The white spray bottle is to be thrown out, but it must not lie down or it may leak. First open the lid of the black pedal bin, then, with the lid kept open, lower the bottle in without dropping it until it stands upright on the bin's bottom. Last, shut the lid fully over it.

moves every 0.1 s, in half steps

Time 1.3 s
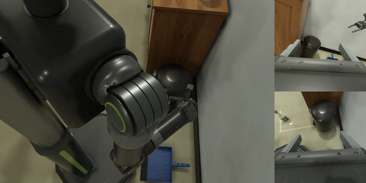C562 R558738366506576564599504486110e499685285 L451726473596521482489470405110e397666429

R500500498 L500498498500500500496
L514494497496498502500
R500498498 L536490497488496505489
L554486496481494508500
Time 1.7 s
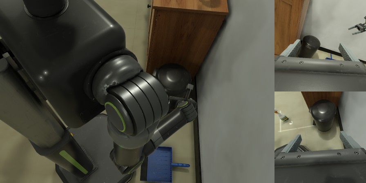C562 R558738366506576564599504486110e499685285 L456725473596522482491463407110e396666427

L570482494475490510482
R500500498 L578480494471488512500
L580478492471488512493
L582474491471488512500
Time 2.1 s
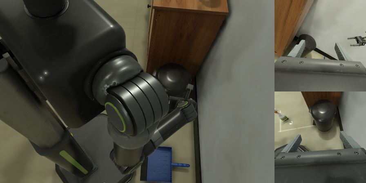C562 R558738366506576564599504486110e499685285 L474721472595527485503444417085e395668423

L581474490471488512493
L579474490471486512500
L579472488471486512493
L579470486471486512500
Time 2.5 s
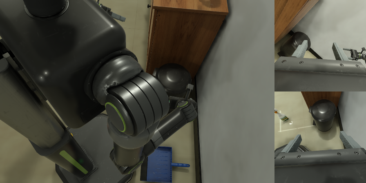C562 R558738366506576564599504486110e499685285 L492715470593533487517428433071e400671421

L579470486471486512492
L577470486473486512500
L579470484473486512493
L579470484471486512500
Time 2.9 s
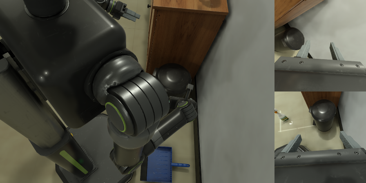C562 R558738366506576564599504486110e499685285 L507710467591539489529419449056e409675419

L577470484471486512500
L575470482471484512500
L573468482473484512500
L565472483477488512500
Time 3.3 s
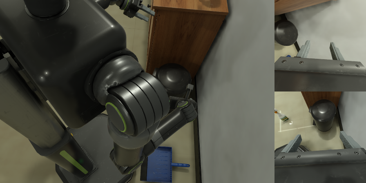C562 R558738366506576564599504486110e499685285 L526703463588546490542413474056e422677419

L553476486481490510500
L535484489487492507500
L514492495494496502500
hold
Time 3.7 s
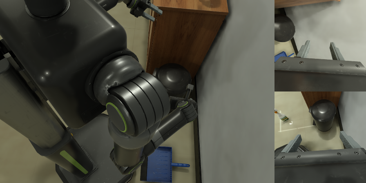C562 R558738366506576564599504486110e499685285 L532701462587549491547413483056e429677419

hold
hold
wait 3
L498496496
hold
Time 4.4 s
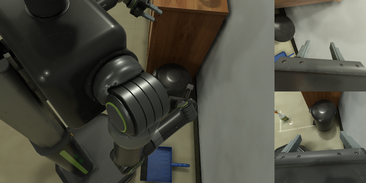C562 R558738366506576564599504486110e499685285 L532701462587549491547413483056e429677419

L500498498
hold
L500500498
R500504498e502506502 L500504498e502506502
R500514498e502516502 L500514498e502514502
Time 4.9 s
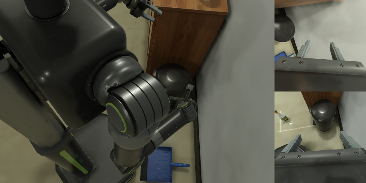C562 R558739366506576564599504486110e499685285 L532702462587549491547413483056e429678418

R500526498e502526502 L500524498e502526502
R500534500e502536502 L500532498e502534502
R498542498e502540502 L498540498e502540502
R498548498e502542502 L498548498e504540500
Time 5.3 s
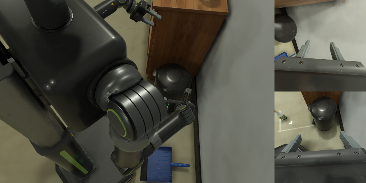C562 R558746366506576564599504486110e499692285 L532709462587549491547413483056e429685418

R500548498e504540502 L500548498e504540500
R500542500e504540502 L500540498e504540502
R500538498e502540502 L500538498e502540502
R500538498e502540502 L498538498e502540502
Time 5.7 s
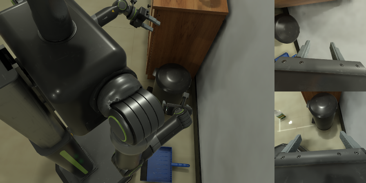C562 R558757366506576564599504486110e499701285 L532720461587549491547413483056e429694418

R500538498e502540500 L498536498e502538502
R500538498e502540502 L498538498e502538504
R500538500e502540502 L500538498e502538504
R498536500e502540502 L500536498e502538504
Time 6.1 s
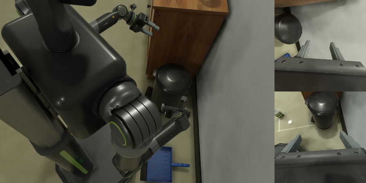C562 R558766366506576564599504486110e499710285 L532729461587549490547413483056e429703418

R498538498e502540502 L500536500e502538504
R500538498e502540500 L498536500e502540504
R500538498e502540500 L500538498e502540502
R500540500e502540502 L500540498e504540502
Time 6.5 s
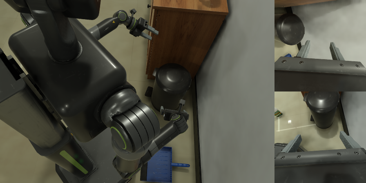C562 R558775366506576564599504486110e499719285 L532737461587549491547413483056e429711418

R500540498e502540502 L500540498e502540502
R500538498e502542502 L500536498e502540502
R498538498e502542500 L498538498e502540502
R498540500e502542502 L498538498e502540502
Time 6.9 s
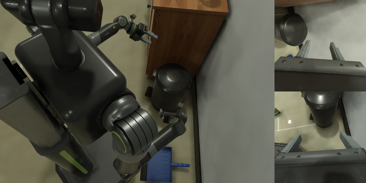C562 R558784366506576564599504486110e499728285 L532746461587549491547413483056e429720418

R500540500e502542502 L500540498e502540502
R500540500e502542502 L500540498e504540502
R500536498e502540500 L500536500e502540504
R500528498e500540500 L500528500e500538504
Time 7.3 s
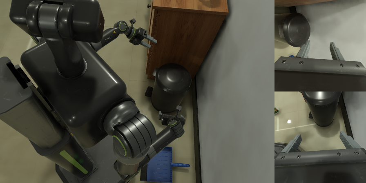C562 R558792366506576564599504486110e499737285 L532755462587549491547413483056e429729418

R500518498e500530500 L500516498e500528504
R498508498e502514500 L498506498e502514502
hold
R500502500
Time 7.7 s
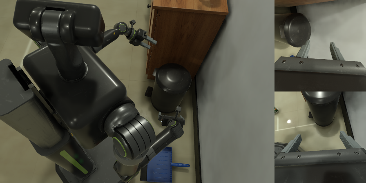C562 R558794366506576564599504486110e499741285 L532756462587549491547413483056e429733419

R500502500
hold
L500500498
R500502498 L500502498
R500510498e502512502 L500510498e504510502
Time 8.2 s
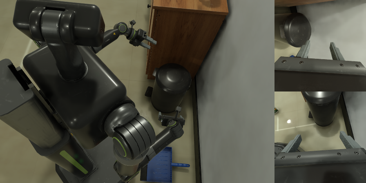C562 R558794366506576564599504486110e499741285 L532757461587549491547413483056e429733418

R500522500e502524502 L500520498e502524502
R500530500e502534502 L500530500e502534502
R500538500e502540502 L500538500e502538502
R500546498e502542502 L500546498e504542500
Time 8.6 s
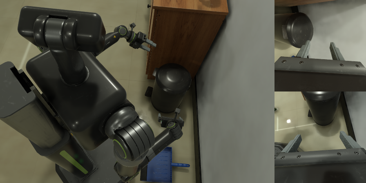C562 R558801366506576564599504486110e499747285 L532764462587549491547413483056e429740419

R500552498e502542502 L500550498e504542500
R500546498e502542502 L498546498e502540500
R500540500e502540502 L498540500e502540502
R498538500e500540502 L500538500e502540502
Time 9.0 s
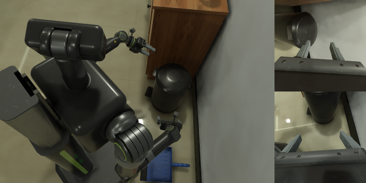C562 R558811366506576564599504486110e499757285 L532774461587549490547413483056e429749418

R498540500e500540502 L500540498e502540502
R500538498e502540500 L500536498e502540502
R500540498e502540500 L500538498e502540502
R500538498e502540500 L500538500e502540502
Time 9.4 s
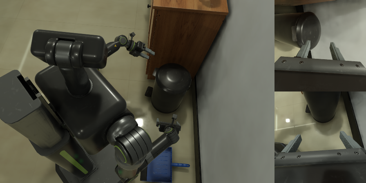C562 R558819366506576564599504486110e499766285 L532782461587549491547413483056e430758418

R500540500e502540502 L500538500e502540502
R500538500e502540502 L498536500e500540502
R500538500e502540500 L498538498e502540502
R500540498e502540500 L500540498e502540500
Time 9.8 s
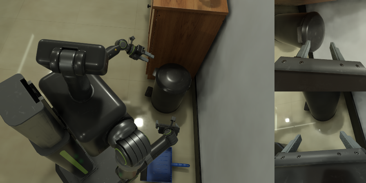C562 R558829366506576564599504486110e499774286 L532792462587549491547413483056e429767418

R500540498e502540500 L500540498e502540502
R500538500e500540500 L500538498e502540502
R500536500e500540502 L500536498e502540502
R498538500e500540500 L500536500e502540502
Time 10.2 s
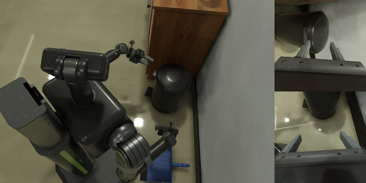C562 R558838366506576564599504486110e499783285 L532801461587549491547413483056e429776418

R498540500e500540500 L500538500e502540502
R500540498e502540500 L498538500e502540502
R500538498e502540500 L498538498e500540502
R500532500e500540500 L500532498e500540502
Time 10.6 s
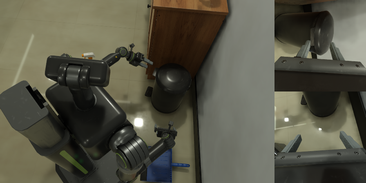C562 R558846366506576564599504486110e499792285 L532809461587549491547413483056e429785418

R500522500e500536500 L500522498e500534504
R500512500e500520500 L500510500e500518504
hold
hold
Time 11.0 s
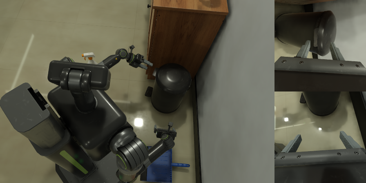C562 R558850366506576564599504486110e499797285 L532813461587549491547413483056e429790419

hold
hold
hold
L512508495
L525518492500502500500
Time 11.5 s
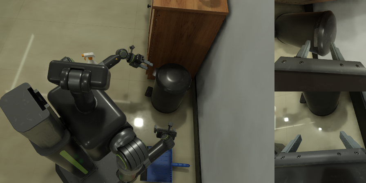C562 R558850366506576564599504486110e499797285 L533814461587549490547413483056e430790418

L535526491
L539528491
L537526491
L535522491
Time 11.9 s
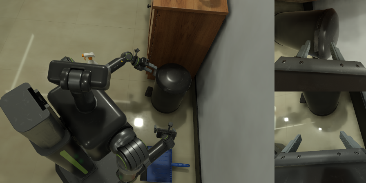C562 R558850366506576564599504486110e499797285 L541820459587549490547413482056e439790417

L528512494
L520502494
L510486495500502502500
L506470498
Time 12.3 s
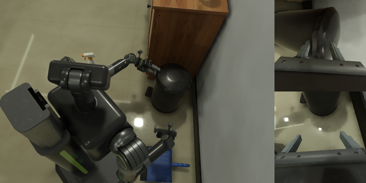C562 R558850366506576564599504486110e499797285 L546820458586549489547414482056e443789416

L506452498502500504500
L508434497502500506500
L514420495500502506500
L519414492500502506500
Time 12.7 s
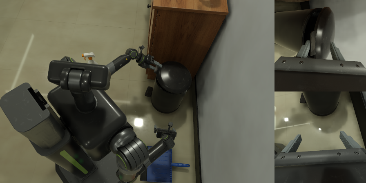C562 R558850366506576564599504486110e499797285 L547808458584553489551416481056e445788418

L527410488502502506500
L533410485502504506500
L541412485500504506500
L547416482501502508500
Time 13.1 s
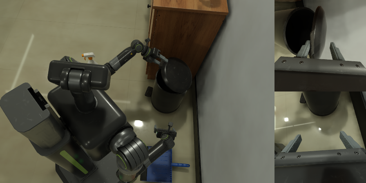C562 R558850366506576564599504486110e499797285 L553791455581557488554418479056e454783422

L551422480501502508500
L556426477501502508500
L562432475503502508500
L566436473503502508500
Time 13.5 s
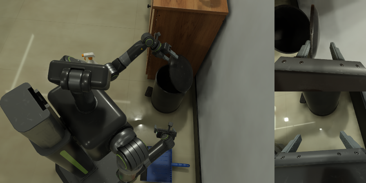C562 R558850366506576564599504486110e499797285 L567773450577563488559423478056e470774424

L570444472501502508500
L572450472500502506500
L576456470500502506500
L578460468503502508500
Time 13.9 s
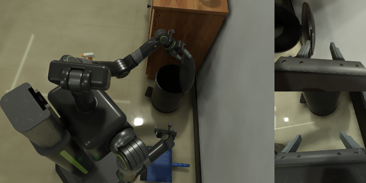C562 R558850366506576564599504486110e499797285 L581763445573567487563426476056e487761423

L578468468503502508500
L574476470500502506500
L566484475500502506500
L558488477500500504500
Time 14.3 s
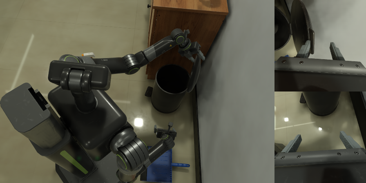C562 R558850366506576564599504486110e499797285 L600757438568572486567431474056e500746420

L549492482500500504500
L539496485
L527498490
L517498493500500500500
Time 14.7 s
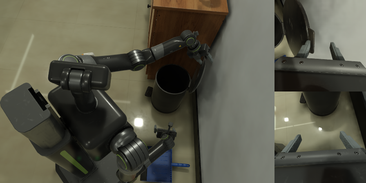C562 R558850366506576564599504486110e499797285 L609756434567573486569432474056e506734418

L508498497
hold
hold
hold
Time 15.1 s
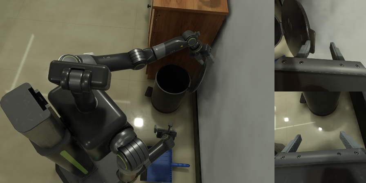C562 R558850366506576564599504486110e499797285 L611756434567573486569432474056e507732418

hold
hold
hold
L496496500
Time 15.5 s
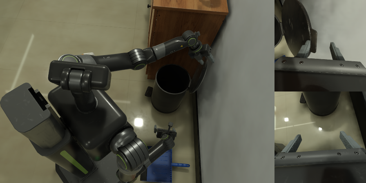C562 R558850366506576564599504486110e499797285 L611756434567573486569432474056e507732418

hold
L496498500
hold
hold
L484490503502500500500
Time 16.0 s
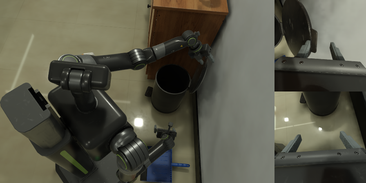C562 R558850366506576564599504486110e499797285 L610756434567573486569432474056e507732418

L467484511
L447484518502504502500
L432486523504508502500
L414492529508510501500
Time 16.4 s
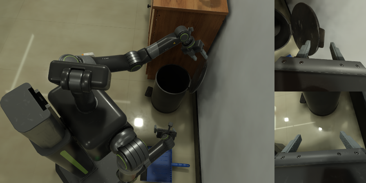C562 R558850366506576564599504486110e499797285 L598753439566574486568434469056e502741421

L402498534510510503500
L399506536510512503500
L397512536510514503500
L396520534510512503500
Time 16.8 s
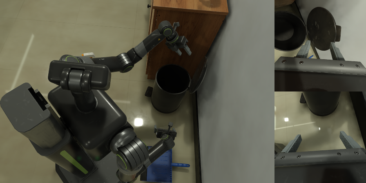C562 R558850366506576564599504486110e499797285 L576755447563577487567438458056e490754427

L398524534510512503500
L400530534508512503500
L402534534508512503500
L402538534510510503500
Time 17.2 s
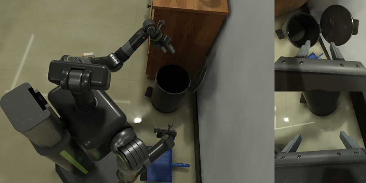C562 R558850366506576564599504486110e499797285 L557760453561578488564442450056e474764434

L402542534510510503500
L404544534508510503500
L406544534508510503500
L406544534508510505500
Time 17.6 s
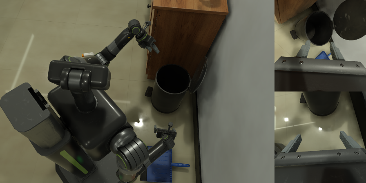C562 R558850366506576564599504486110e499797285 L533771462558581490561448440056e454771439

L409544535508510505500
L409544535508510503500
L409544535508510503500
L407544538508508503500
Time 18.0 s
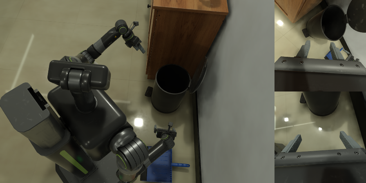C562 R558850366506576564599504486110e499797285 L515780469555583490558454433056e431773444

L407542538508508503500
L407542536508508503500
L409542535508508503500
L407542536508508503500
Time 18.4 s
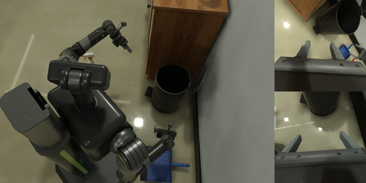C562 R558850366506576564599504486110e499797285 L495790478553585492555459427056e408768445

L407542536508510503500
L406542534508510503500
L406542534510508505500
L406540534510506505500
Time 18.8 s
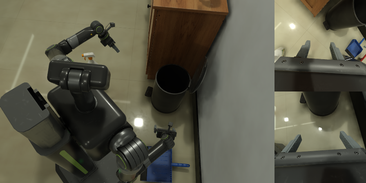C562 R558850366506576564599504486110e499797285 L474800486550587494550466421056e390761443

L406540534508508503500
L404540534508508503500
L404540534510508503500
L406540534512508503500
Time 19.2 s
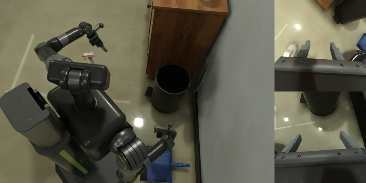C562 R558850366506576564599504486110e499797285 L451810494547588498546474415056e379754441

L406542532510508503500
L406542530510508503500
L406542530512508503500
L406542532514508503500
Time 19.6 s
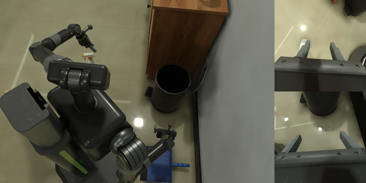C562 R558850366506576564599504486110e499797285 L433819501546589502541481411056e373750438

L408544531514510503500
L418550529516512503500
L430554526520514502500
L451550520520516502500
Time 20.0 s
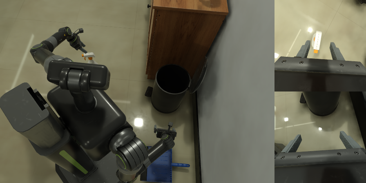C562 R558850366506576564599504486110e499797285 L413832508545589510532494405056e374753437

L471540514516514503500
L487522507510508501500
hold
hold
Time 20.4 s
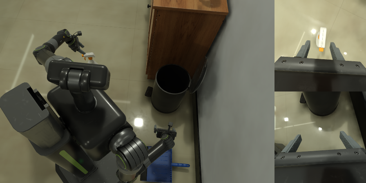C562 R558850366506576564599504486110e499797285 L410836509545588513527500404056e376756437

hold
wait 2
L502498498
L504496500
hold
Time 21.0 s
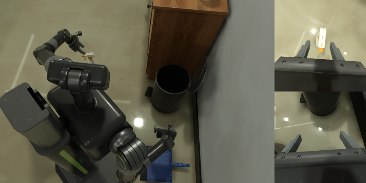C562 R558850366506576564599504486110e499797285 L411836509545588513527500404056e376756437

hold
hold
L508510495500502500500
L516524495500504500500
L522534496
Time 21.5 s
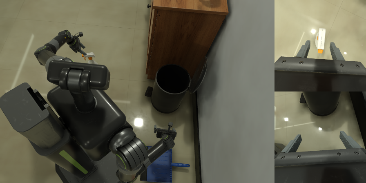C562 R558850366506576564599504486110e499797285 L412838509545588512526500403056e379758437

L524538500500502500496
L522538502
L520536502500500500492
L518532503
